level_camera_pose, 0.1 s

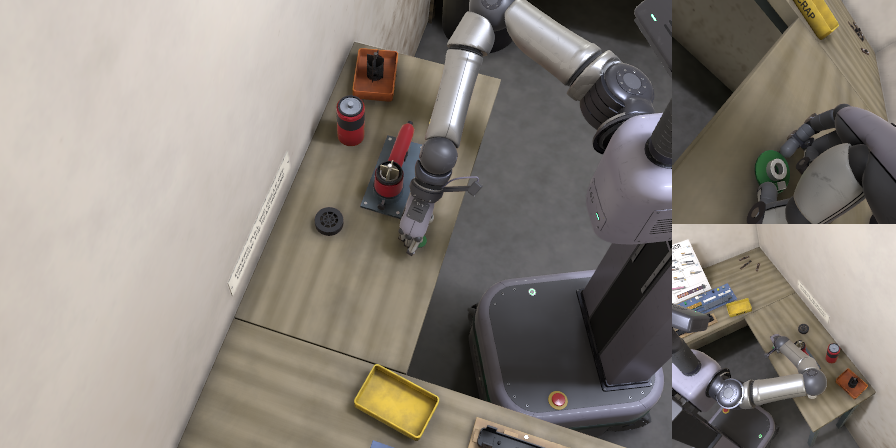R 125 1478 742, 0 100 0, -46 0 -89, 17, tips 14 16 92, 15 55 92, 5 37 58, -8 34 52. Camera 1480, -2 88 47, 100 3 0
R531870435500600500454500411017t500500500i500500500m500500500r500500500

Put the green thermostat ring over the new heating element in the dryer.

R530863437500600500446500416002t500502499i500494498m500500498r500500499
